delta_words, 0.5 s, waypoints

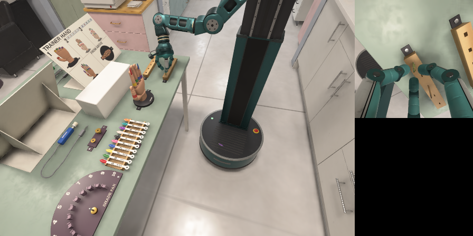R -116 621 853, -9 100 2, -23 -4 97, 17, tips 0 -17 153, 15 9 153, -15 8 152. Base. Camera 1556, -6 79 61, 100 7 0

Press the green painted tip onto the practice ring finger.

R right 2 down 13 away 1 tipaway 0 open 1t500499499i500501500m500500500
